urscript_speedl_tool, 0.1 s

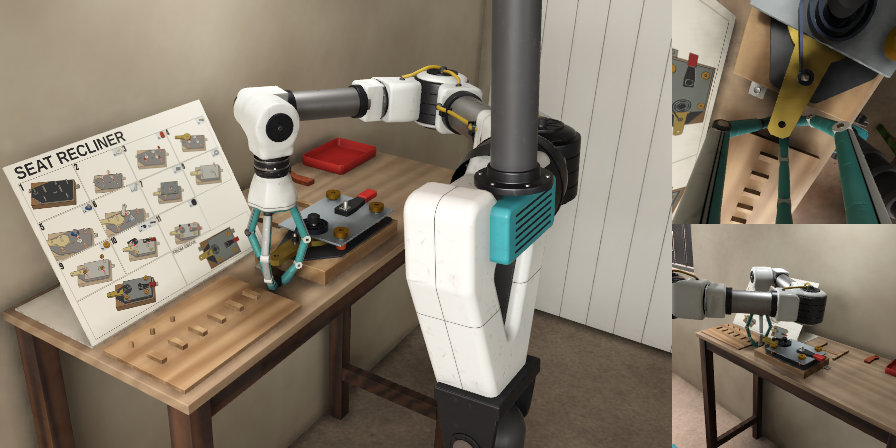R -99 696 1194, 0 100 0, 76 -1 -65, 17, tips 0 -14 199, 12 8 199, -13 8 199. Base. Camera 708, 0 44 90, 100 -1 0

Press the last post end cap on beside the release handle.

speedl(in_tool([-0.043, 0.009, -0.029, 0.00, 0.00, 0.00]), a=5)
rq_move(252)
set_thumb([0.000, 0.000, 0.000])
set_index([0.000, 0.000, 0.000])
set_middle([0.000, 0.000, 0.000])
set_base([0.000, 0.000, 0.00])
